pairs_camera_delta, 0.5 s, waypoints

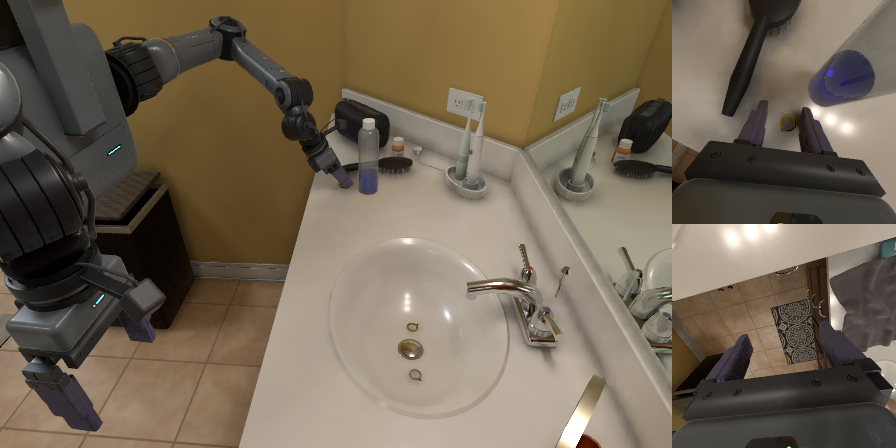R -232 154 441, 4 81 58, -15 58 -80, 94. L 25 -127 1190, 57 58 59, 25 55 -79, 44. Base. Camera 1515, -3 -81 -58

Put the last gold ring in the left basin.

R: position x=+0 y=+0 z=+0 | L: position x=+0 y=+1 z=+0 rotation rx=-0.1 ry=+0.0 rz=+0.1 grip=-44
